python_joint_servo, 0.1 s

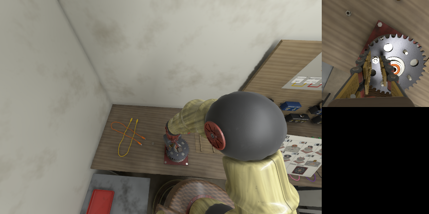R joints -41 2 41 116 0 21 -7, 318 253 137, -1 0 -100, 74 -67 0, 18. Torso joints 295. Base. Camera 43 220 975, 53 20 -82, 35 -94 0
arm.servo_j([-0.720, 0.041, 0.708, 2.022, 0.001, 0.374, -0.116])
arm.gripper.move(0.018)
torso.move(0.295)
base.move(0.000, 0.000, 0.000)

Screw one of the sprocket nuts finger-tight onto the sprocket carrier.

arm.servo_j([-0.725, 0.039, 0.707, 2.023, -0.009, 0.376, -0.625])
